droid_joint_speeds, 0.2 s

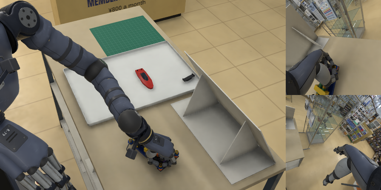R joints 112 52 -75 118 84 -97 65, 472 -189 468, 0 0 -100, 100 0 0, 96, tips 15 -12 123, 21 106 124, 4 106 125, -13 107 122, -28 104 102. L joints 29 29 -43 97 9 -80 60, 572 194 44, 0 0 -100, -95 -31 0, 3, tips 17 -32 107, 18 -57 108, 6 -44 74, -10 -41 66, -22 -39 59. Torso joints 735. Base. Camera 789 -417 1010, -30 65 -70, 91 42 0

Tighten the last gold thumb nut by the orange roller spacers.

[0.00, 0.01, 0.00, 0.01, 0.00, 0.00, 0.00, 0.00, 0.000, 0.000, 0.000, 0.000, 0.000, 0.000, 0.000, 0.000, 0.000, 0.000, 0.000, 0.000, 0.000, 0.000, 0.000, 0.00, 0.00, 0.00, 0.01, 0.00, -0.01, 0.00, 1.00, 0.005, -0.023, -0.009, 0.006, -0.007, -0.007, 0.000, 0.000, 0.000, 0.000, -0.001, -0.005, 0.004, 0.000, -0.005, 0.000, 0.000, 0.000, 0.00]
